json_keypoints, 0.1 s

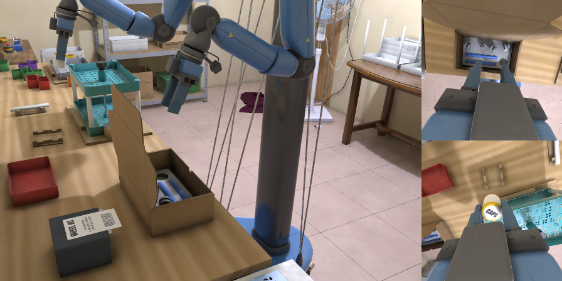R 595 -303 304, 26 -2 -96, -10 -100 -1, 41. L 392 215 270, 42 0 -91, -2 -100 -1, 43. Base. Camera 717 1127 617, -39 -82 -42, -90 43 2
{"right": {"points": [563.9, -300.9, 420.2, 598.3, -272.7, 304.6, 592.3, -333.3, 304.1]}, "left": {"points": [342.3, 215.1, 378.8, 391.8, 183.9, 269.4, 392.9, 246.7, 270.1]}, "base": [0.0, 0.0, 0.000]}

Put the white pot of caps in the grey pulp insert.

{"right": {"points": [564.1, -299.6, 420.5, 598.4, -272.9, 304.9, 592.7, -330.8, 304.5]}, "left": {"points": [342.4, 216.3, 378.4, 392.0, 185.0, 269.1, 393.1, 247.8, 269.7]}, "base": [-13.5, 45.5, 0.002]}
